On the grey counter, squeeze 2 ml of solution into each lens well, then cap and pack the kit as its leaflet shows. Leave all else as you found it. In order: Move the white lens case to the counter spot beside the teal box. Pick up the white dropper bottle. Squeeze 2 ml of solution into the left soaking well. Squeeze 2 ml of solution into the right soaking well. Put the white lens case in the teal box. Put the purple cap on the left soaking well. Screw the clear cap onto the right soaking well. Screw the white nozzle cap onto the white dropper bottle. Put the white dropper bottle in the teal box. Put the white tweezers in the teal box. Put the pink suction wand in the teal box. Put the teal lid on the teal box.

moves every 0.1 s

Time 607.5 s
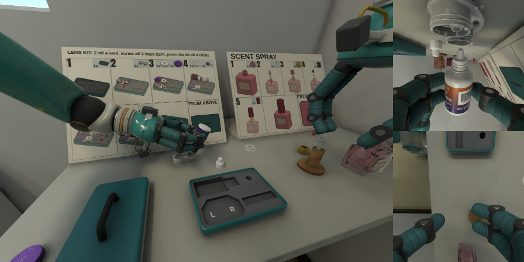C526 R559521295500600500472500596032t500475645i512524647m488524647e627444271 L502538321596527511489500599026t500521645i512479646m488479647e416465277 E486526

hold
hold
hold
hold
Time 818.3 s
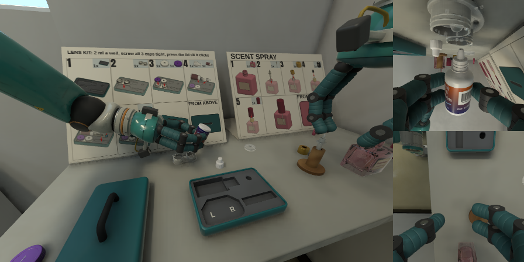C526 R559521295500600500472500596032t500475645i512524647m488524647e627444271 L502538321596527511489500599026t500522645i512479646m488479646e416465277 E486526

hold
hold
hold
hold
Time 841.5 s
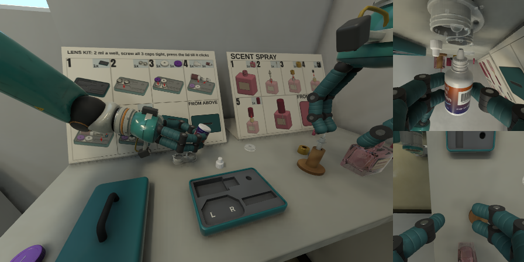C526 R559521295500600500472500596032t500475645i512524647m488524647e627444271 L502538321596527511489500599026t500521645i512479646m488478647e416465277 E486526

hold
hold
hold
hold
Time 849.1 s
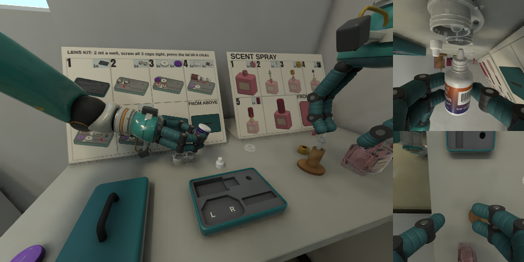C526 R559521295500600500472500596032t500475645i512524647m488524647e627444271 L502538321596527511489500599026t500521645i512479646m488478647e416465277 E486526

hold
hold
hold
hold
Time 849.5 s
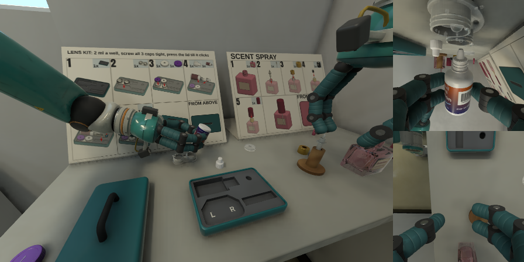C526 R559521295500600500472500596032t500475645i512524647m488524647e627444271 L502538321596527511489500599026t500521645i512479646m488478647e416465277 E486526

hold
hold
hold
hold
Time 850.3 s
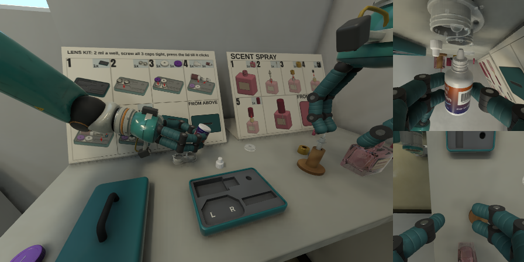C526 R559521295500600500472500596032t500475645i512524647m488524647e627444271 L502538321596527511489500599026t500521645i512479646m488478647e416465277 E486526

hold
hold
hold
hold
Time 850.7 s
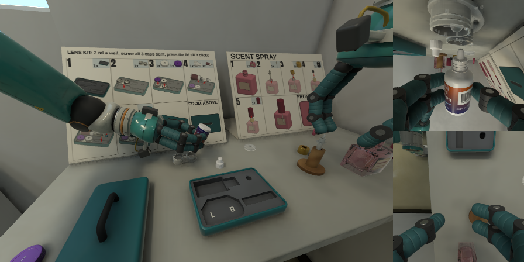C526 R559521295500600500472500596032t500475645i512524647m488524647e627444271 L502538321596527511489500599026t500521645i512479646m488478647e416465277 E486526

hold
hold
hold
hold
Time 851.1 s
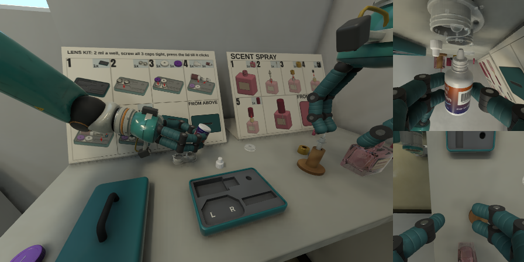C526 R559521295500600500472500596032t500475645i512524647m488524647e627444271 L502538321596527511489500599026t500521645i512479646m488478647e416465277 E486526

hold
hold
hold
hold
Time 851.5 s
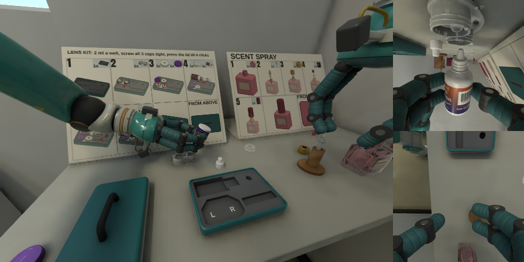C526 R559521295500600500472500596032t500475645i512524647m488524647e627444271 L502538321596527511489500599026t500521645i512479646m488478647e416465277 E486526

hold
hold
hold
hold
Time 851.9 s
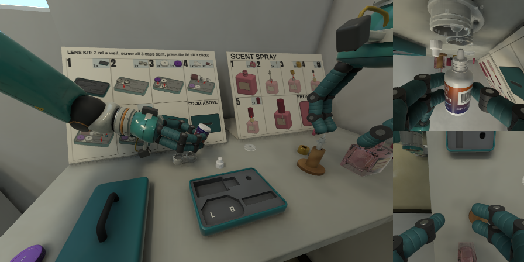C526 R559521295500600500472500596032t500475645i512524647m488524647e627444271 L502538321596527511489500599026t500521645i512479646m488478647e416465277 E486526

hold
hold
hold
hold
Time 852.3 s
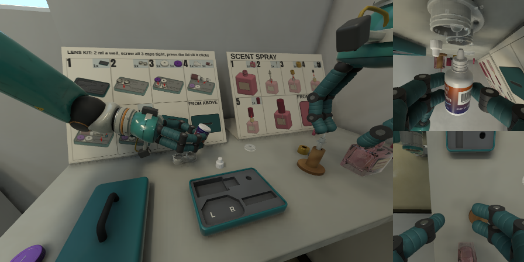C526 R559521295500600500472500596032t500475645i512524647m488524647e627444271 L502538321596527511489500599026t500521645i512479646m488478647e416465277 E486526

hold
hold
hold
hold
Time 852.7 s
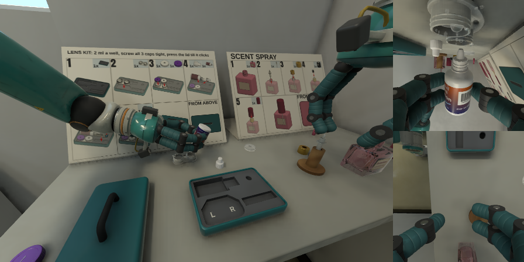C526 R559521295500600500472500596032t500475645i512524647m488524647e627444271 L502538321596527511489500599026t500521645i512479646m488478647e416465277 E486526

hold
hold
hold
hold
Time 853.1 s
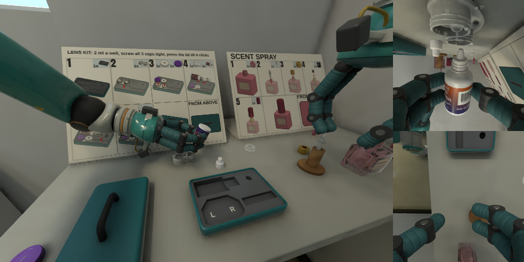C526 R559521295500600500472500596032t500475645i512524647m488524647e627444271 L502538321596527511489500599026t500521645i512479646m488478647e416465277 E486526

hold
hold
hold
hold
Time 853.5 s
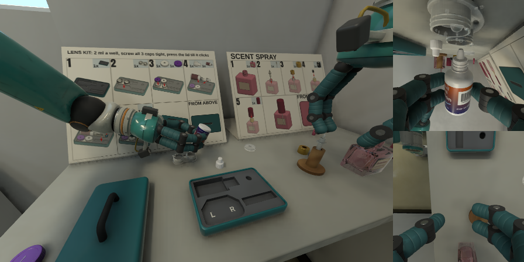C526 R559521295500600500472500596032t500475645i512524647m488524647e627444271 L502538321596527511489500599026t500521645i512479646m488478647e416465277 E486526

hold
hold
hold
hold
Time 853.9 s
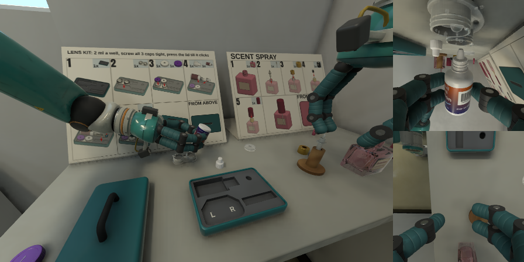C526 R559521295500600500472500596032t500475645i512524647m488524647e627444271 L502538321596527511489500599026t500521645i512479646m488478647e416465277 E486526

hold
hold
hold
hold
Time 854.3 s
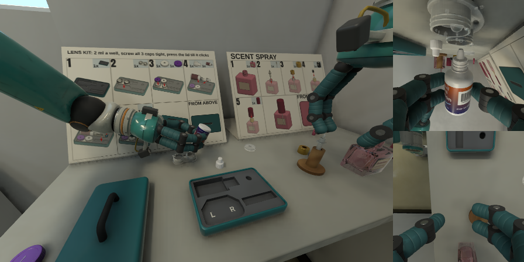C526 R559521295500600500472500596032t500475645i512524647m488524647e627444271 L502538321596527511489500599026t500521645i512479646m488478647e416465277 E486526

hold
hold
hold
hold
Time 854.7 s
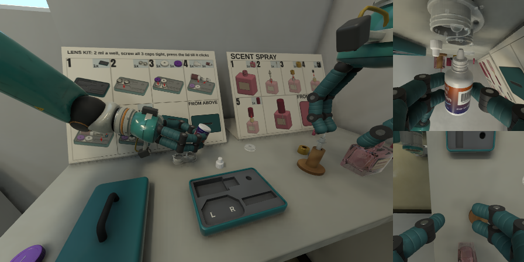C526 R559521295500600500472500596032t500475645i512524647m488524647e627444271 L502538321596527511489500599026t500521645i512479646m488478647e416465277 E486526

hold
hold
hold
hold
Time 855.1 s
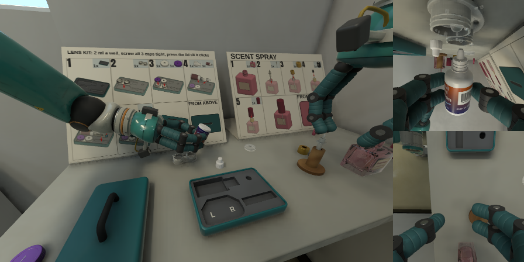C526 R559521295500600500472500596032t500475645i512524647m488524647e627444271 L502538321596527511489500599026t500521645i512479646m488478647e416465277 E486526

hold
hold
hold
hold
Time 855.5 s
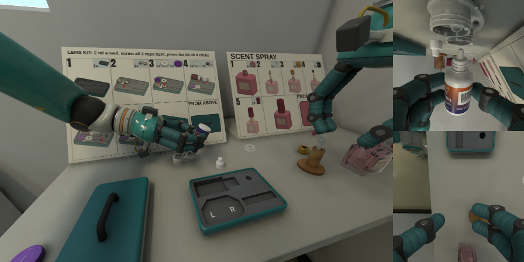C526 R559521295500600500472500596032t500475645i512524647m488524647e627444271 L502538321596527511489500599026t500521645i512479646m488478647e416465277 E486526

hold
hold
hold
hold
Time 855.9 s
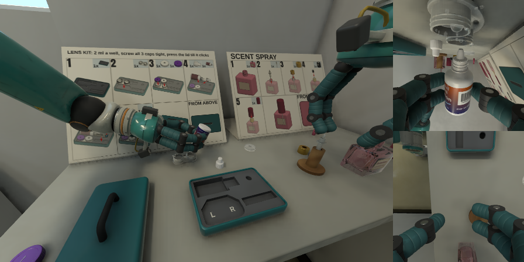C526 R559521295500600500472500596032t500475645i512524647m488524647e627444271 L502538321596527511489500599026t500521645i512479646m488478647e416465277 E486526

hold
Lt500489497i500511497m500511497
hold
hold
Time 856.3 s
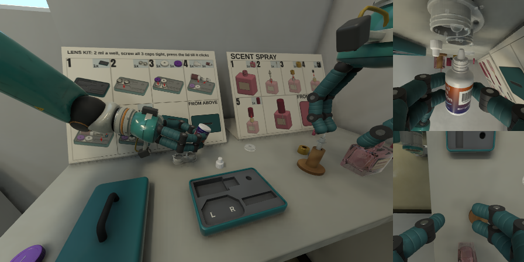C526 R559521295500600500472500596032t500475645i512524647m488524647e627444271 L502538321596527511489500599026t500522645i512479646m488479646e416465277 E486526

hold
hold
hold
hold
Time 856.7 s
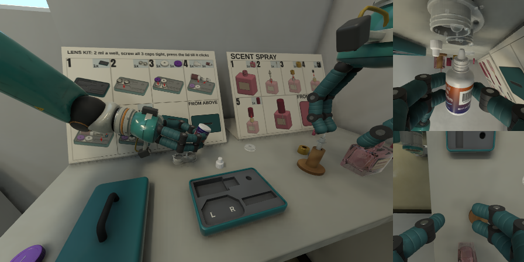C526 R559521295500600500472500596032t500475645i512524647m488524647e627444271 L502538321596527511489500599026t500522646i512480646m488479646e416465277 E486526

hold
hold
hold
hold
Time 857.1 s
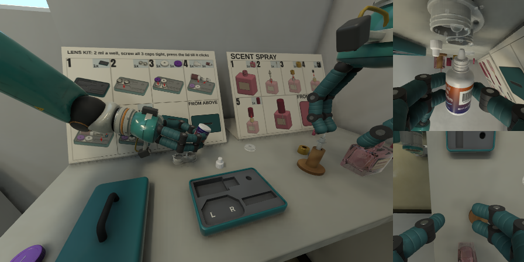C526 R559521295500600500472500596032t500475645i512524647m488524647e627444271 L502538321596527511489500599026t500522646i512480646m488479646e416465277 E486526

hold
hold
hold
hold
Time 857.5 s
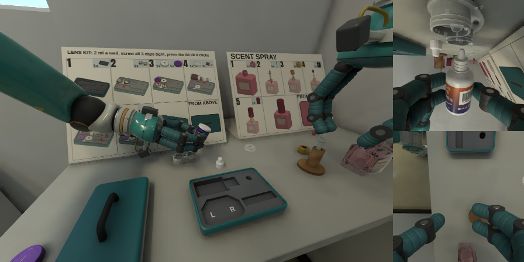C526 R559521295500600500472500596032t500475645i512524647m488524647e627444271 L502538321596527511489500599026t500522646i512480646m488479646e416465277 E486526

hold
hold
hold
hold
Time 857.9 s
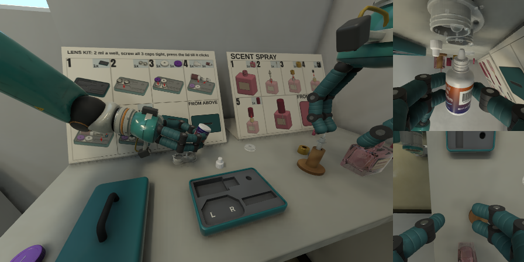C526 R559521295500600500472500596032t500475645i512524647m488524647e627444271 L502538321596527511489500599026t500522646i512480646m488479646e416465277 E486526

hold
hold
hold
hold
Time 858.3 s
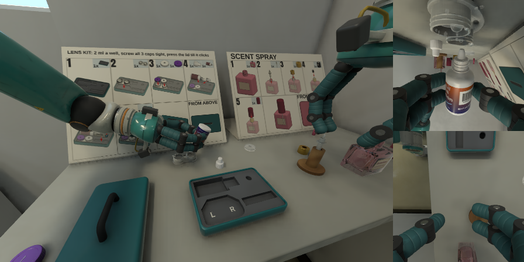C526 R559521295500600500472500596032t500475645i512524647m488524647e627444271 L502538321596527511489500599026t500522646i512480646m488479646e416465277 E486526

hold
hold
hold
hold
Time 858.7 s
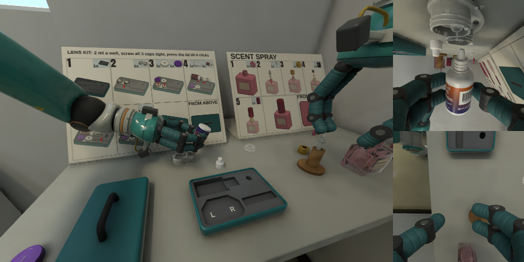C526 R559521295500600500472500596032t500475645i512524647m488524647e627444271 L502538321596527511489500599026t500522646i512480646m488479646e416465277 E486526

Lt500487495i500509497m500509497
hold
hold
hold
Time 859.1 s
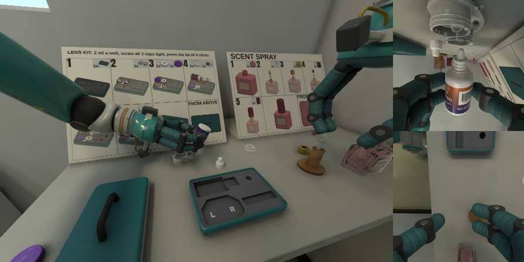C526 R559521295500600500472500596032t500475645i512524647m488524647e627444271 L502538321596527511489500599026t500522645i512479646m488479646e416465277 E486526

hold
hold
hold
hold
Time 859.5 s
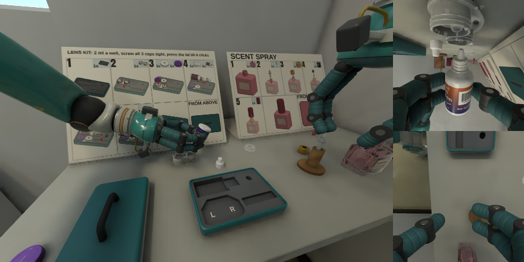C526 R559521295500600500472500596032t500475645i512524647m488524647e627444271 L502538321596527511489500599026t500522645i512479646m488479646e416465277 E486526

hold
hold
hold
hold
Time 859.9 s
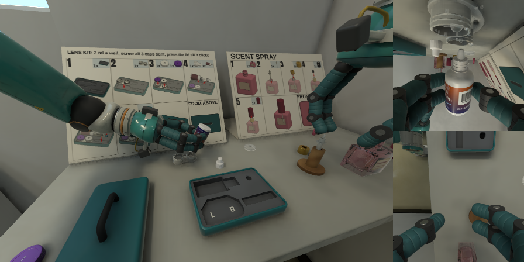C526 R559521295500600500472500596032t500475645i512524647m488524647e627444271 L502538321596527511489500599026t500522645i512479646m488479646e416465277 E486526

hold
hold
hold
hold
